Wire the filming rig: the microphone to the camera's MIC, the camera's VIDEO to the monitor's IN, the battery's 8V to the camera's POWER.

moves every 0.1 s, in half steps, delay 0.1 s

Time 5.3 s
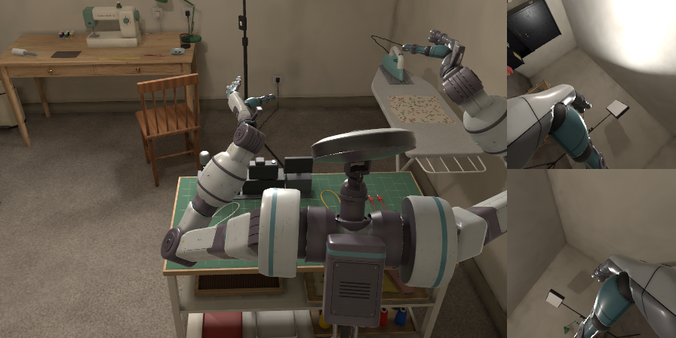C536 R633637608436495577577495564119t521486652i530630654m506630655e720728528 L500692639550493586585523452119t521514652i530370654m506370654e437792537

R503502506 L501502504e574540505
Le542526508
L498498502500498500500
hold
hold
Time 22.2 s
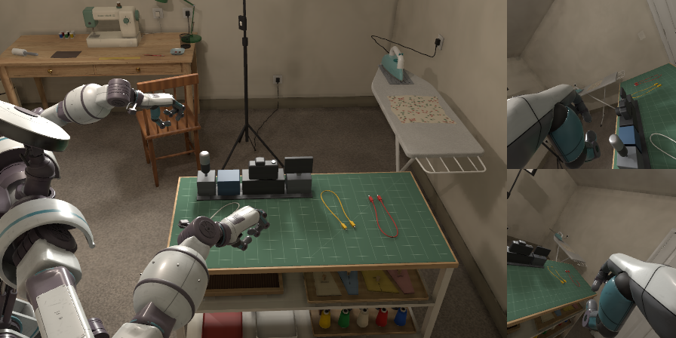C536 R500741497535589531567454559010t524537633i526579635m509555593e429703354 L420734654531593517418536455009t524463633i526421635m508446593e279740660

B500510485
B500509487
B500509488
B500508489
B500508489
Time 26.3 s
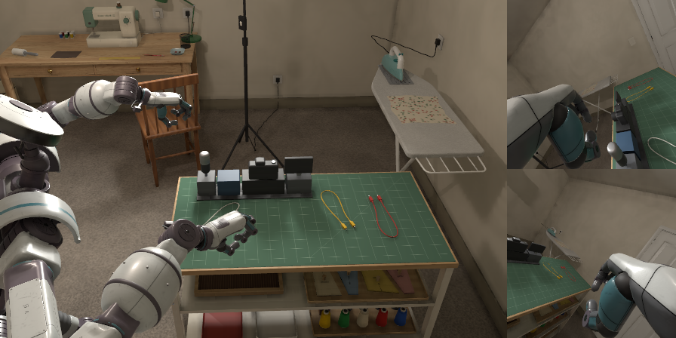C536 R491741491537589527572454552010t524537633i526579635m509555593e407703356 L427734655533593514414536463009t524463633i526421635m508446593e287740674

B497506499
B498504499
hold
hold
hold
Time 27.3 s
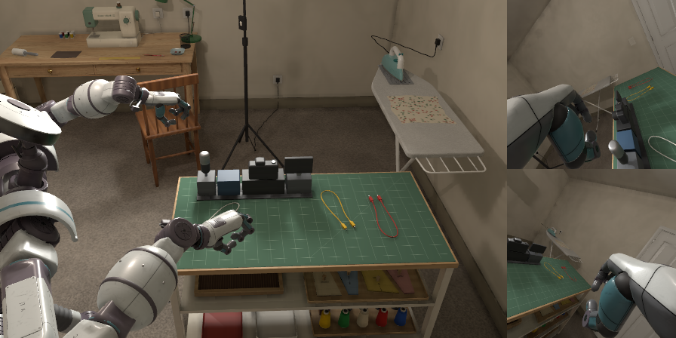C536 R490741492537589527572454552010t524537633i526579635m509555593e405703357 L425734656533593514414536463009t524463633i526421635m508446593e286740676

hold
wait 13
B501503500
B504509500
B507516500
B510522500
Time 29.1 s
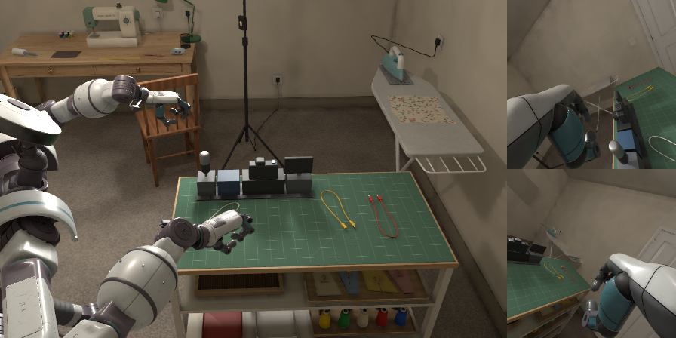C536 R490741493537589527572454552010t524537633i526579635m509555593e405703359 L425734657533593514414536463009t524463633i526421635m508446593e286740677

B512527500
B515532500
B516535500
B517537500
B516537500
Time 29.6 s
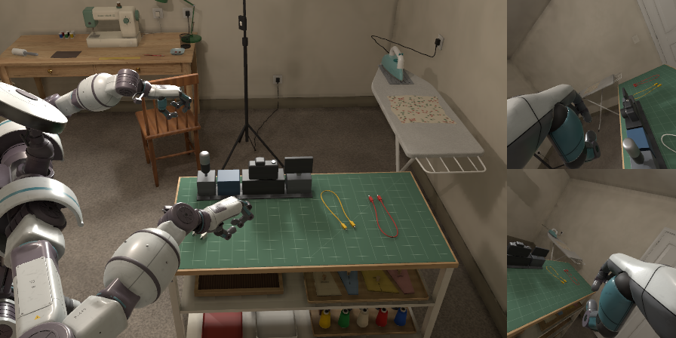C536 R489741509537589527572454552010t524537633i526579635m509555593e404703374 L425734673533593514414536463009t524463633i526421635m508446593e285740693

B516537500
B516535500
B515532500
B512527500
B510522500
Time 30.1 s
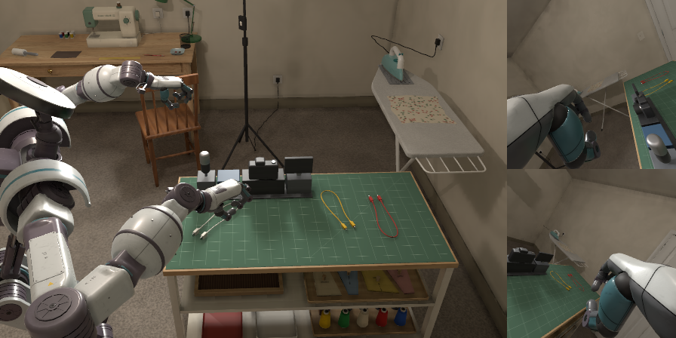C536 R488741529538589527572454552010t524537633i526579635m509555593e404703394 L424734694533593514414536463009t524463633i526421635m508446593e284740713

B507517500
B505510500
hold
B501502499
B500504498
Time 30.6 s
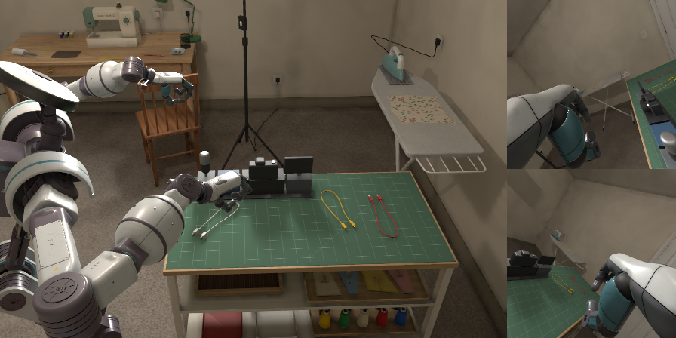C536 R488741538538589527572454552010t524537633i526579635m509555593e403703402 L424734702533593514414536463009t524463633i526421635m508446593e284740721

B501507497
B502510496
B503513495
B503515494
B503517493
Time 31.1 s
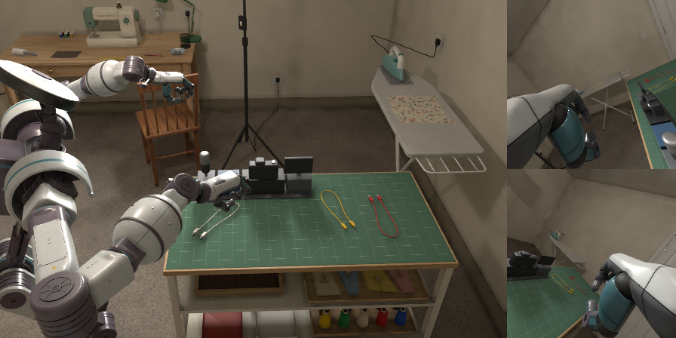C536 R487741539538589527573454551010t524537633i526579635m509555593e401703405 L424734704533593514414536464009t524463633i526421635m508446593e285740725

B504519492
B505522491
B505524490
B505527489
B506529488
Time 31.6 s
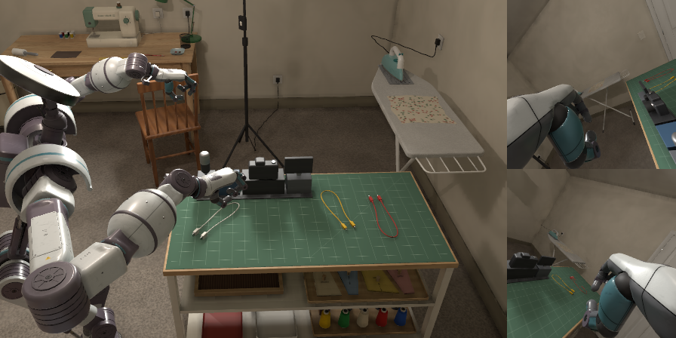C536 R484741543538589526574454549010t524537633i526579635m509555593e394703413 L426734709534593513413536466009t524463633i526421635m508446593e288740736

B506530487
B507532486
B507534486
B508536485
B508537485
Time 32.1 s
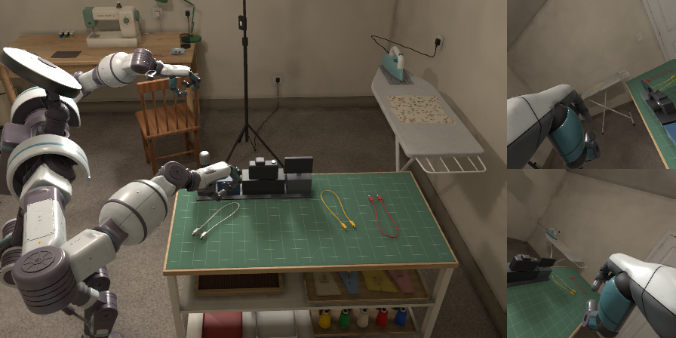C536 R480741551540589524576454545010t524537633i526579635m509555593e383703425 L430734721534593511411536471009t524463633i526421635m508446593e293740752

B508538484
B508539484
B508540483
B509541483
B509542482
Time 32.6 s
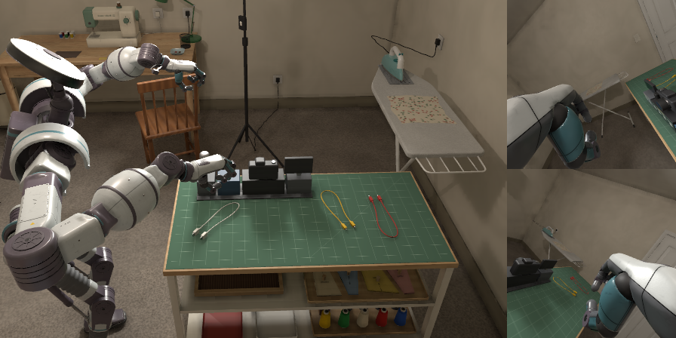C536 R475741562541589521579454541010t524537633i526579635m509555593e372703441 L435734733535593509410536476009t524463633i526421635m508446593e299740773

B509543482
B509543482
B509543482
B509543482
B509543482
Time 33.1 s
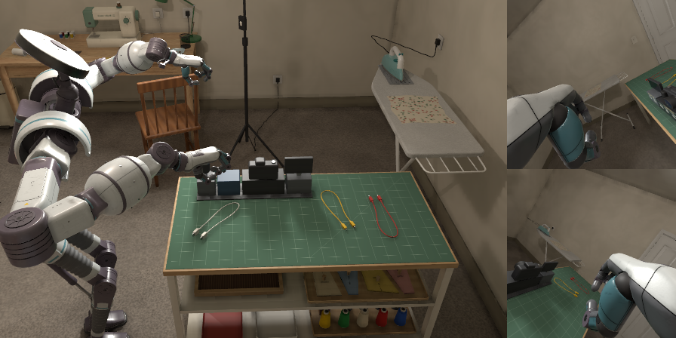C536 R470741573542589519581454536010t524537633i526579635m509555593e359703459 L441734747535593507409536481009t524463633i526421635m508446593e308740795

B509542482
B509542482
B509541483
B509541483
B508540483
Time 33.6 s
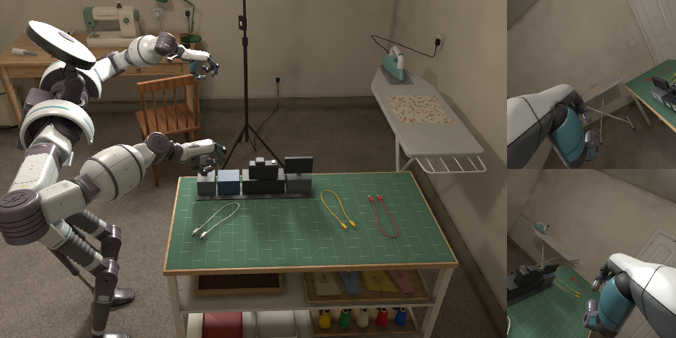C536 R467741584543589516583454531010t524537633i526579635m509555593e348703478 L447734759535593505408536487009t524463633i526421635m508446593e319740816

B508539483
B508537485
B508535485
B507534486
B507533486
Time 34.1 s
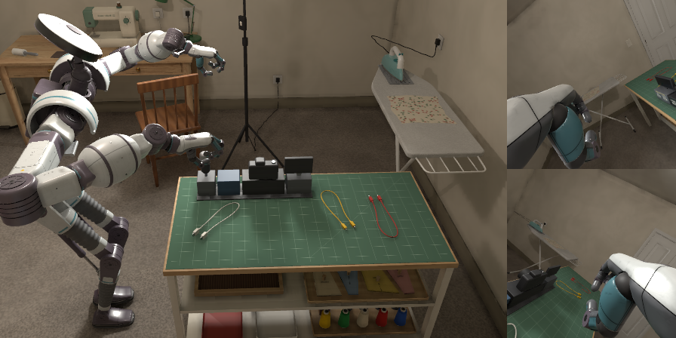C536 R463741596544589513585454526010t524537633i526579635m509555593e340703495 L455734772536593503407536492009t524463633i526421635m508446593e329740835

B506531487
B506529488
B505527489
B505525490
B505522490
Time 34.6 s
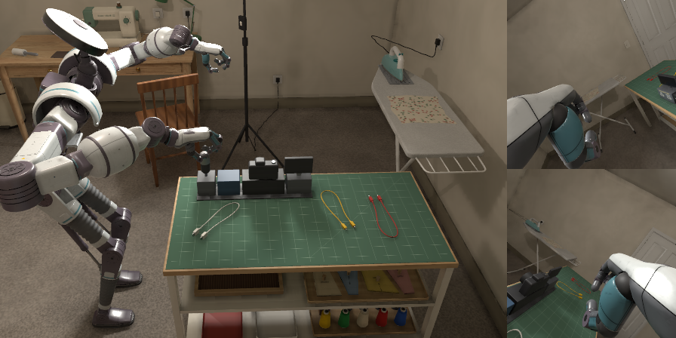C536 R462741604545589511586454522010t524537633i526579635m509555593e333703510 L461734781536593501407536497009t524463633i526421635m508446593e338740849

B504520491
B503518492
B503515494
B503512495
B502510496
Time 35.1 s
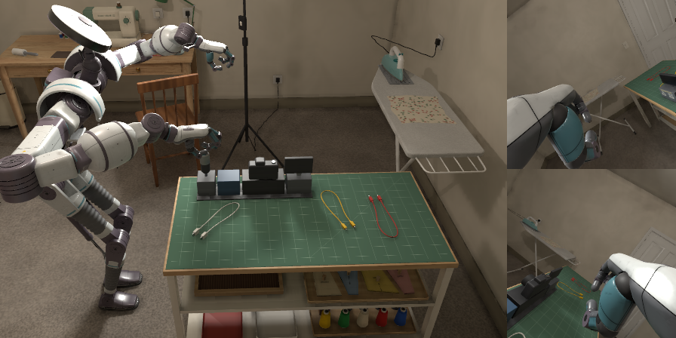C536 R460741610545589510587454519010t524537633i526579635m509555593e329703519 L466734786536593500407536499009t524463633i526421635m508446593e345740858

B501508497
B501505498
hold
hold
hold
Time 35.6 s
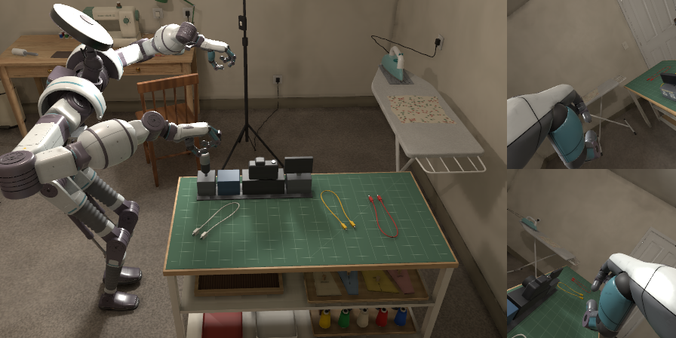C536 R460741612545589510587454519010t524537633i526579635m509555593e328703522 L467734788536593499407536500009t524463633i526421635m508446593e347740862

hold
B500502497
B500505494
B500507490
B500509487
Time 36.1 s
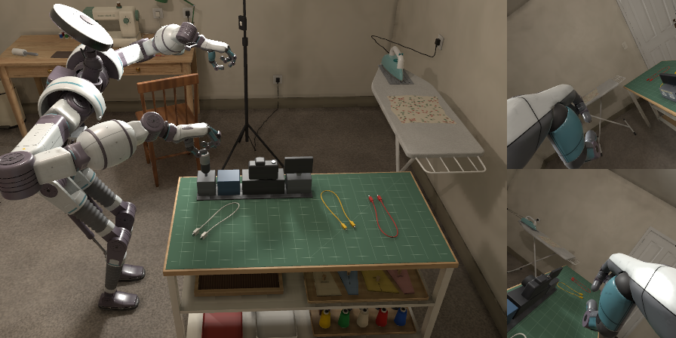C536 R460742611545589509587454518010t524537633i526579635m509555593e327703523 L468734787536593499407536501009t524463633i526421635m508446593e348740862

B500511484
B501514481
B501516477
B501518474
B500520471
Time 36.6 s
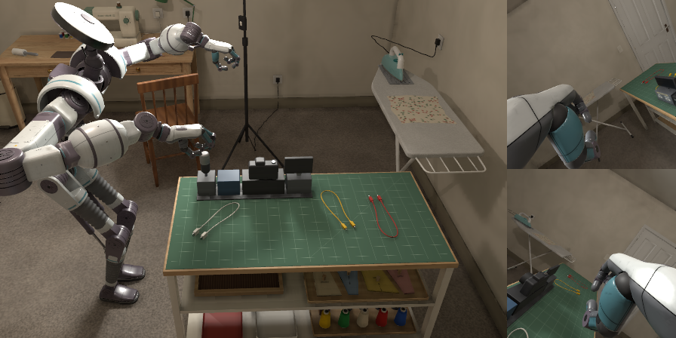C536 R454741608546589507588454513010t524537633i526579635m509555593e317703528 L473734783536593497407536507009t524463633i526421635m508446593e358740865

B501523468
B501525465
B501527462
B501528460
B502530457
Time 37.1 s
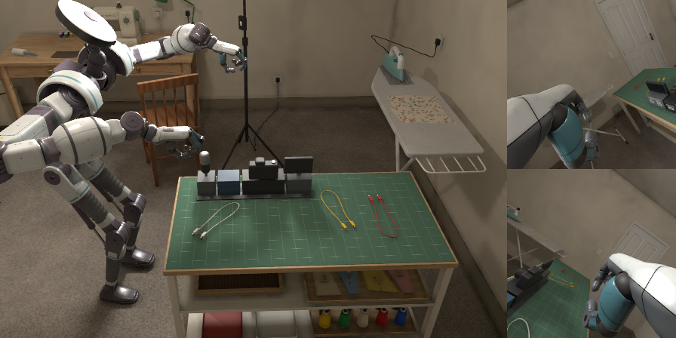C536 R444741603546589501589454502010t524537633i526579635m509555593e298702540 L483734775535593493408536517009t524463633i526421635m508446593e378740870

B502531454
B502533452
B502535450
B502537448
B502538446
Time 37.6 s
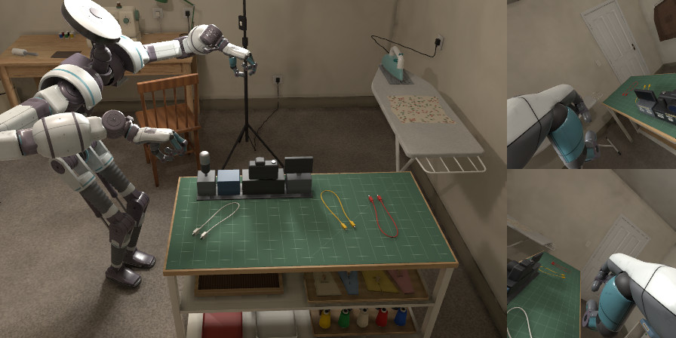C536 R428741599546589494588454488010t524537633i526579635m509555593e274702559 L494734762533593488412536532009t524463633i526421635m508446593e407740872

B502538445
B502539443
B502540442
B503542441
B503542440
